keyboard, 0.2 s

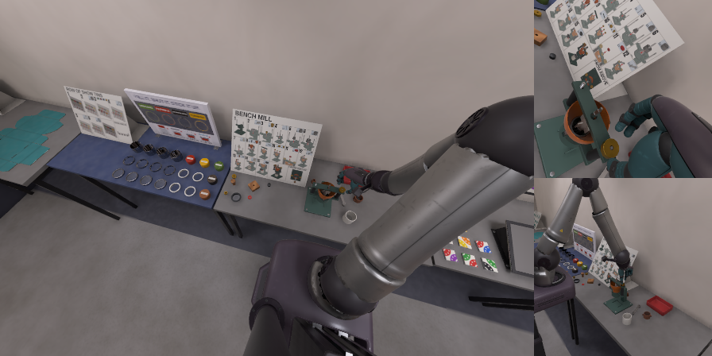R 337 682 372, 0 100 0, -38 0 93, 36, tips 14 21 124, 24 72 126, 6 73 126, -10 40 66, -21 39 60. Base. Camera 1715, 0 85 52, 100 0 0

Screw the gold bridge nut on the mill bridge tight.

> f4 s2 k1 q4
